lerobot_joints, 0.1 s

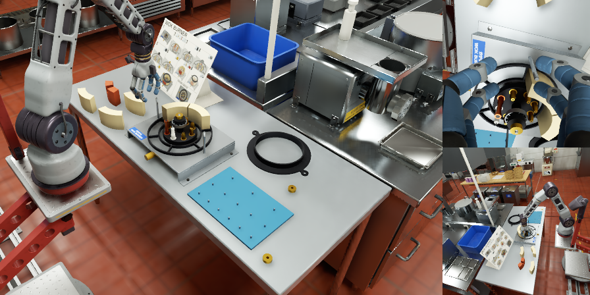R joints -19 21 120 0 39 4, 703 153 178, 0 0 -100, 97 26 0, 46, tips 19 -31 147, 18 32 147, -18 31 147, -18 -31 147. Torso joints 432. Base. Camera 31 -988 1012, 52 55 -65, 74 -67 3
{"j1.pos": -19.5, "j2.pos": 20.6, "j3.pos": 119.9, "j4.pos": 0.3, "j5.pos": 39.4, "j6.pos": 4.4, "grip.pos": 37, "thumb_x.pos": 18.8, "thumb_y.pos": -30.8, "thumb_z.pos": 146.7, "index_x.pos": 18.4, "index_y.pos": 31.6, "index_z.pos": 146.7, "middle_x.pos": -18.4, "middle_y.pos": 31.2, "middle_z.pos": 146.6, "ring_x.pos": -18.4, "ring_y.pos": -31.4, "ring_z.pos": 146.5, "t1.pos": 431.9, "forward.pos": 0.0, "left.pos": 0.0, "turn_left.pos": 0.0}

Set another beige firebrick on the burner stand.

{"j1.pos": -26.9, "j2.pos": 18.6, "j3.pos": 123.3, "j4.pos": 0.3, "j5.pos": 38.0, "j6.pos": 7.8, "grip.pos": 37, "thumb_x.pos": 18.8, "thumb_y.pos": -30.8, "thumb_z.pos": 146.7, "index_x.pos": 18.4, "index_y.pos": 31.2, "index_z.pos": 146.1, "middle_x.pos": -18.4, "middle_y.pos": 31.2, "middle_z.pos": 145.9, "ring_x.pos": -18.4, "ring_y.pos": -31.3, "ring_z.pos": 146.6, "t1.pos": 431.9, "forward.pos": 0.0, "left.pos": 0.1, "turn_left.pos": 0.0}
